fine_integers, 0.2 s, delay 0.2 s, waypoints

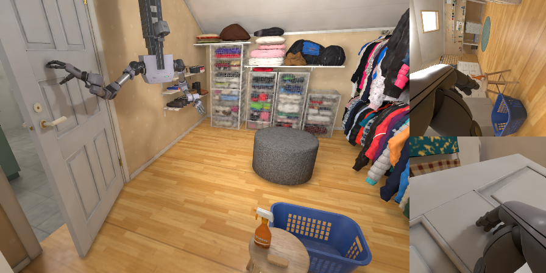R 440 -794 1279, -29 -93 -21, 27 -29 92, 96, tips 15 -12 123, 26 104 125, 5 106 126, -16 106 122, -40 103 103. L 305 325 803, 64 34 -69, -60 78 -17, 96, tips 15 12 123, 26 -105 124, 5 -106 125, -16 -106 122, -40 -102 103. Base. Camera 1985 -699 1394, -78 48 -40, 53 85 -2
43981,-79367,127885,18080,450,-4684,9600,1501,-1234,12297,2582,10446,12478,500,10634,12551,-1613,10642,12157,-3983,10252,10289,30534,32514,80345,-8301,21835,1202,9600,1506,1200,12308,2592,-10543,12443,500,-10621,12530,-1612,-10638,12167,-3973,-10206,10316,0,0,0

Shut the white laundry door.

38810,-87521,127955,18355,-125,-5484,9600,1499,-1201,12307,2592,10644,12438,500,10631,12533,-1610,10615,12175,-3972,10200,10320,30530,32464,80336,-8320,21829,1212,9600,1500,1195,12310,2592,-10540,12445,500,-10616,12531,-1612,-10641,12165,-3972,-10203,10318,8,16,-2
